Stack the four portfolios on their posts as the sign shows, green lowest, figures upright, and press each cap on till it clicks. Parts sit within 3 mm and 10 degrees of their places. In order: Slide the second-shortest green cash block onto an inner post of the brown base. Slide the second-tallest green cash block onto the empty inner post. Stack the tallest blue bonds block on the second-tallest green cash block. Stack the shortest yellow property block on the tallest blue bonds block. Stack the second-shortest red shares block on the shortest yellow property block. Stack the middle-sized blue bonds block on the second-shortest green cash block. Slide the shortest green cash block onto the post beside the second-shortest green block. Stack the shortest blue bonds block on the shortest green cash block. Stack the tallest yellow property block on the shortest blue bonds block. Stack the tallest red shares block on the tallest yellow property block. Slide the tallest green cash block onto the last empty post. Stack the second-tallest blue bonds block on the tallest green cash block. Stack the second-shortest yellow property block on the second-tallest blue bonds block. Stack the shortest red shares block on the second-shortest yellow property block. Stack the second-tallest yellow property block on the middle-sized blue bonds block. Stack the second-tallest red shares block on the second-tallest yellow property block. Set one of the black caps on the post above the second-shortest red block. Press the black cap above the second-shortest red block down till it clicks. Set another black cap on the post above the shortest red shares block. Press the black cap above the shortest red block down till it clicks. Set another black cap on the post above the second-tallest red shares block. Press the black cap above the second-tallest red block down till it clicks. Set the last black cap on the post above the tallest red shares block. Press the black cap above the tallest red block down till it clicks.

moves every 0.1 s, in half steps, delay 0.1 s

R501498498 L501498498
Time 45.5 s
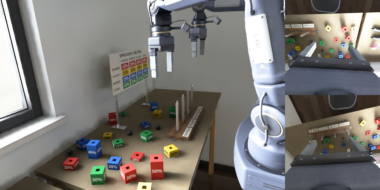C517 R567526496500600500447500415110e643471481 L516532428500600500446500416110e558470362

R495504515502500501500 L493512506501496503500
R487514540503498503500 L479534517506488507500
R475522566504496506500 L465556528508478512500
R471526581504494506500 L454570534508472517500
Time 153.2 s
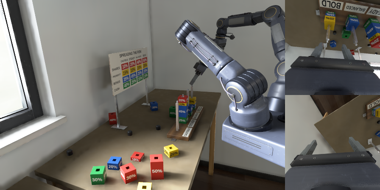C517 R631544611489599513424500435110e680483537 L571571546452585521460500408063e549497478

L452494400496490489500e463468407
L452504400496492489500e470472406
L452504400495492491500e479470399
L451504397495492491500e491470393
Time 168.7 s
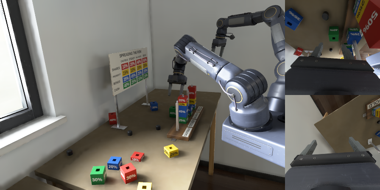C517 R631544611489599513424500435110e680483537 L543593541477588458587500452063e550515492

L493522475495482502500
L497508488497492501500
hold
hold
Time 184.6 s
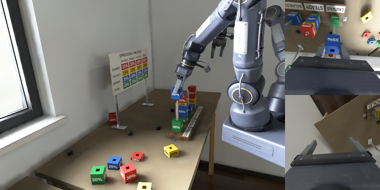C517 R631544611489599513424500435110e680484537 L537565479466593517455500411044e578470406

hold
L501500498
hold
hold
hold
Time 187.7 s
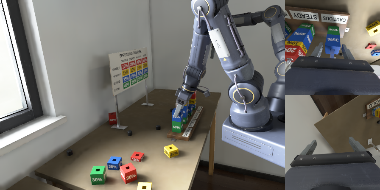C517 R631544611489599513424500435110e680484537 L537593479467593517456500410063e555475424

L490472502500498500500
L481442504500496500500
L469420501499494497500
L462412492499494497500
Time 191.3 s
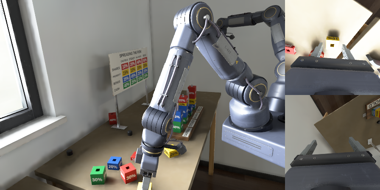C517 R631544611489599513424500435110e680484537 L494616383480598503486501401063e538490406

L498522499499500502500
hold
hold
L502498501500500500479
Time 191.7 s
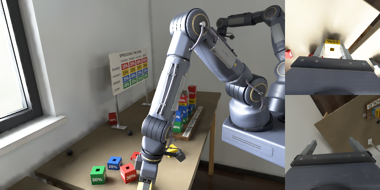C517 R631544611489599513424500435110e680484537 L493620383479598503486500401054e535494404

hold
L503498499
hold
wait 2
L509474515500502500500
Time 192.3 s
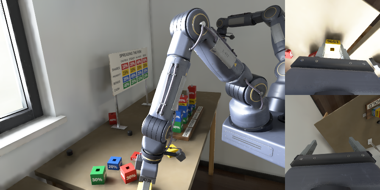C517 R631544611489599513424500435110e680484537 L493620383480598503486500401044e535494404

L516452533500504500500
L529440557500506500500
L539442574500508500500
L542444582500508500500
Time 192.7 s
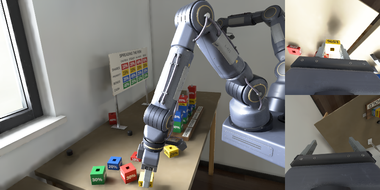C517 R631544611489599513424500435110e680484537 L496612390480598503483500401044e540487409

L543448585500508500500
L544452588500508500500
L545452590500508500500
L544452589503508499500
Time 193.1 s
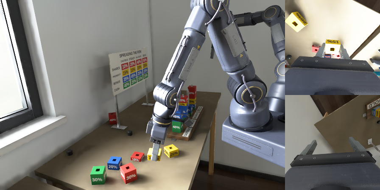C517 R631544611489599513424500435110e680484537 L505601408479598504477499403044e555476416

L544452589503508499500
L542452587501508498500
L544452589500508500500
L544452589500506500500
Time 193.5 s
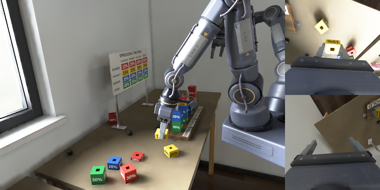C517 R631544611489599513424500435110e680484537 L514591427480598506472500404044e570471412

L542452587500506500500
L542452587500508500500
L544452588501508498500
L544454588503508499500
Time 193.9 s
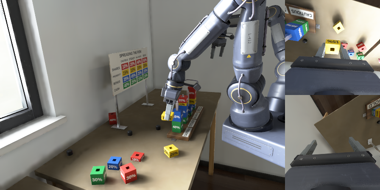C517 R631544611489599513424500435110e680484537 L522581447480598506466499406044e578471405

L544456589503508499500
L544460589500508500500
L544468589500508500500
L537492573503508499500
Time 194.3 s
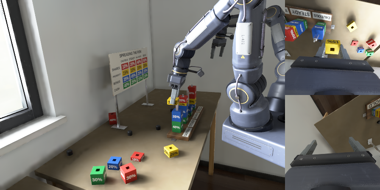C517 R631544611489599513424500435110e680484537 L531571466480598508461499408044e576471405

L529514557503506499500
L517518531
L505510509500502500500
L501504498
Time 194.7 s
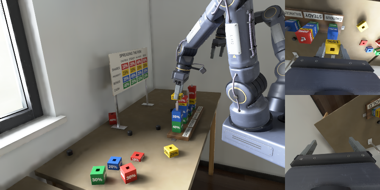C517 R631544611489599513424500435110e680484537 L537572479481598509457500410044e569471412

hold
hold
hold
L501500498
L502506496
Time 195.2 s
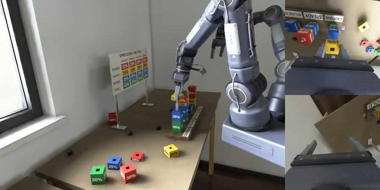C517 R631544611489599513424500435110e680484537 L537573479481598509457500410044e569471413

L502510496
L502510496
L501510498
L501510498
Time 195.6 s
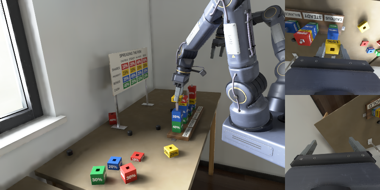C517 R631544611489599513424500435110e680484537 L537575479481598509457500410044e568471414

L501512498
L501510498
L501510498
L501510498
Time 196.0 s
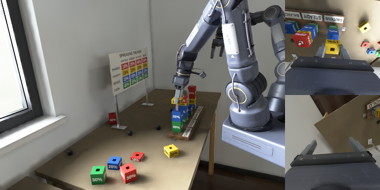C517 R631544611489599513424500435110e680484537 L537578479481598509456500410044e567471415

L501508498
hold
hold
hold
L501516498
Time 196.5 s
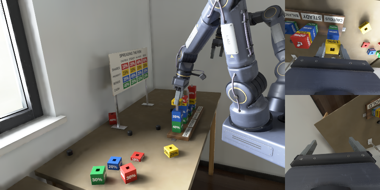C517 R631544611489599513424500435110e680484537 L537579479481598509457500410044e567471417

L501532498
L501536498
L501530498502500501519
L502518496
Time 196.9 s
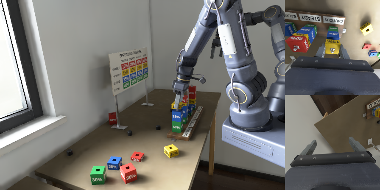C517 R631544611489599513424500435110e680484537 L537584479481598509457500410044e564471421

L502506496500500500500
hold
hold
hold
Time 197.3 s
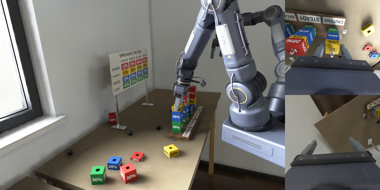C517 R631544611489599513424500435110e680484537 L537587478481598509457500410060e562472422

hold
hold
L501470498
L497442497
L489422486499500497500
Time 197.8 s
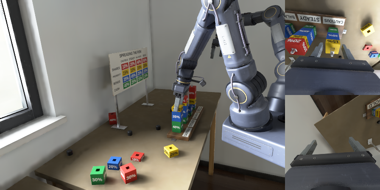C517 R631544611489599513424500435110e680484537 L537585479481598509457500410063e564471421

L475418473498498495500
L452446455497498492500
L435482440495498491500
L428516435495496491500
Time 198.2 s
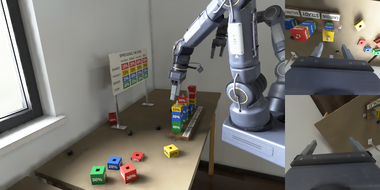C517 R631544611489599513424500435110e680484537 L532570473484598508457500410063e572471410

L430536436496496494500
L434548438496498494500
L435552439496498494500
L435554439497498497500
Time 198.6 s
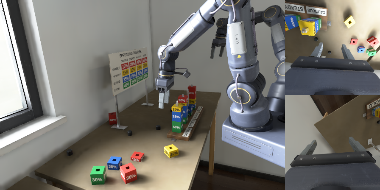C517 R631544611489599513424500435110e680484537 L517576460490599505459501409063e568471414

L435556440497498497500
L436556441496498494500
L436554441496498494500
L438552442498498495500e434536516
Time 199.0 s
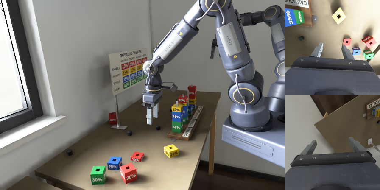C517 R631544611489599513424500435110e680484537 L503589447495600503461500408063e556474422

L438554442498498495500e431542509
L443550446497498497500
L455538458497498497500
L473522473
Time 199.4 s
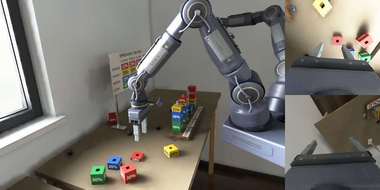C517 R631544611489599513424500435110e680483537 L490600435499600501462500407063e542483424

L490508489
hold
hold
hold
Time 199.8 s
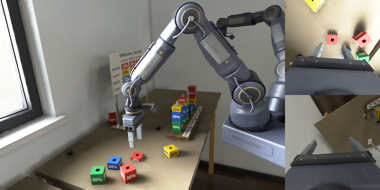C517 R631544611489599513424500435110e680483537 L486603432500600500463500407063e538486425

hold
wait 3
L502520501
L502544501
L503560499
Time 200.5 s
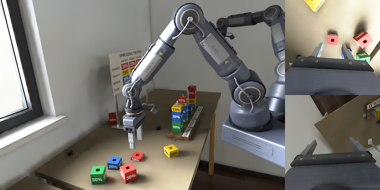C517 R631544611489599513424500435110e680483537 L486606432500600500463500407063e537487425

L503562499500498500491
L503554499
L501542498
L501522498
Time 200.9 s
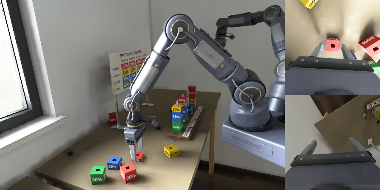C517 R631544611489599513424500435110e680483537 L486619432500600500463500407063e530494427

hold
hold
L503498499500502500479
hold
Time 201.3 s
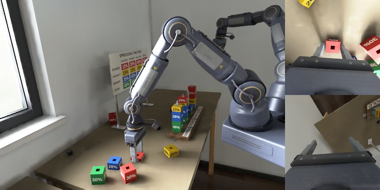C517 R631544611489599513424500435110e680483537 L486620432500600500463500407048e528496427

hold
hold
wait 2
L510468498
L522436501
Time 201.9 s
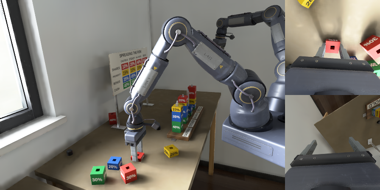C517 R630544611489599513424500435110e680483537 L487618432500600500463500407044e530494427

L537416514
L552412530500502500500
L563420545
L568432559500502500500
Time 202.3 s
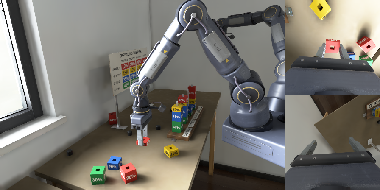C517 R631544611489599513424500435110e680483537 L495603436499600500462500408044e541484426

L571438567501502498500
L571444567501504498500
L572444569
L572444569500504500500
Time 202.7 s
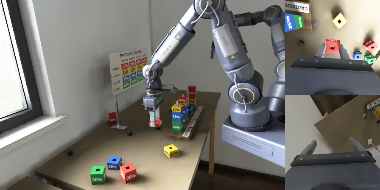C517 R631544611489599513424500435110e680483537 L510590451500600500460500408044e555475424

L572444569
L574444570501502498500
L572446569501502498500
L572450569501504498500
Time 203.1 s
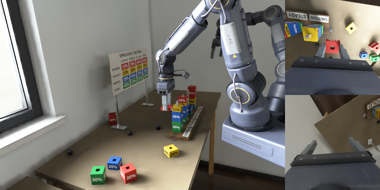C517 R631544611489599513424500435110e680483537 L525578466500600500458500409044e564471419

L565468561
L553486552500502500500
L531500529500502500500
L509504509
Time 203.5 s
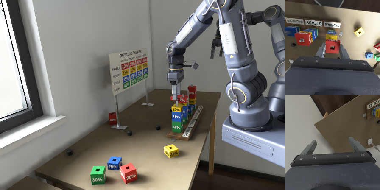C517 R631544611489599513424500435110e680484537 L537572479500600499456499410044e565471419

L501502498503500499500
hold
hold
hold
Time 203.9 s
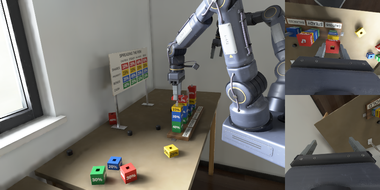C517 R631544611489599513424500435110e680483537 L537573479500600500456500410044e565471420

hold
hold
L499500497
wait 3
L501502498
L503506497
L502510496
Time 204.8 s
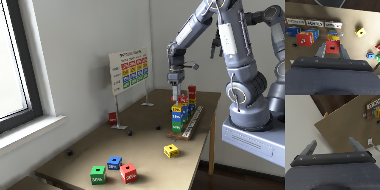C517 R631544611489599513424500435110e680483537 L537574479500600500456500410044e565471420

L501510498
L501510498
L501510498
L501510498
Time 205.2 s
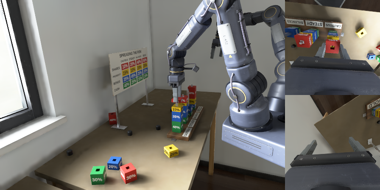C517 R631544611489599513424500435110e680483537 L537576479500600500456500410044e564471421

L501510498
L501510498501500503500
L501510498
L501508498
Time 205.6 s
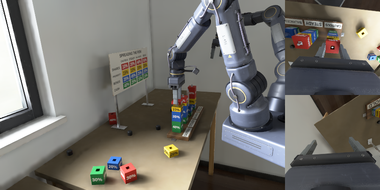C517 R631544611489599513424500435110e680483537 L537579479499600500456500410044e563471422

hold
hold
hold
L503508499
L503514499500500500519
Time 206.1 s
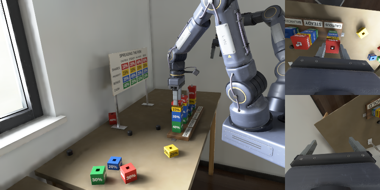C517 R631544611489599513424500435110e680483537 L537579479499600500456500410044e563471423

L501512498
hold
hold
hold
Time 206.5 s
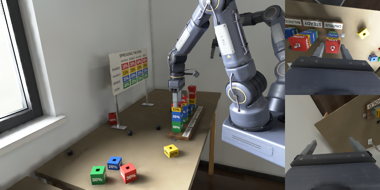C517 R631544611489599513424500435110e680483537 L537582479499600500456500410062e562472424

hold
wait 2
L501482498501490503500
L499466497503478503500
L497458497504470506500
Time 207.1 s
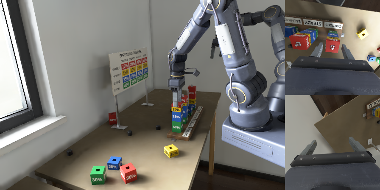C517 R631544611489599513424500435110e680483537 L537579479498600501461500408063e562471423

L495458496503464508500
L494466493502464510500
L493474490502462510500
L493484486500462509500
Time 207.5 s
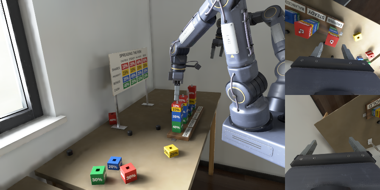C517 R631544611489599513424500435110e680483537 L536572478492600502485500401063e567471417

L491488485500462509500
L491494485500462511500
L490498483498462510500
L491502481499464508500
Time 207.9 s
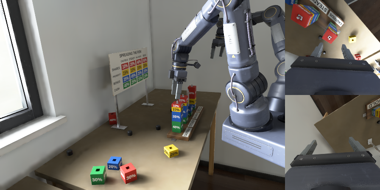C517 R631544611489599513424500435110e680484537 L534570475485599498514500401063e568471414

L489506480499464508500
L490508478498462510500
L488510477496462509500
L488512477496462509500
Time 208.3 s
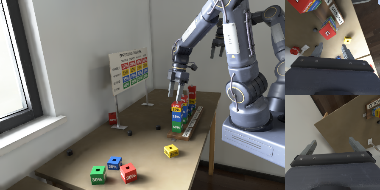C517 R631544611489599513424500435110e680484537 L531572470480597490543500410063e568471416

L488516477496462509500
L489518475494464508500
L489520475495464507500
L489522475495462507500
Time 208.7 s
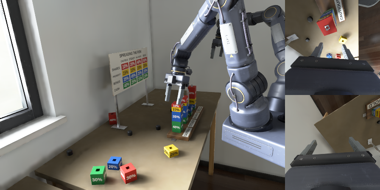C517 R631544611489599513424500435110e680484537 L529575466478596481564500423063e566471419

L490522474493462506500
L488524473492462508500
L488524473492464508500
L491526472493462506500
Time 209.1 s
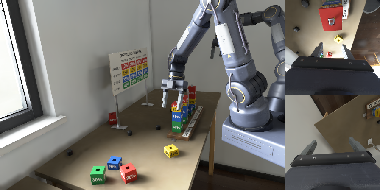C517 R631544611489599513424500435110e680483537 L527580461480594471583500444063e562471425

L491528472492464503500
L490528474492464503500
L490528474491462505500
L492530473490462502500
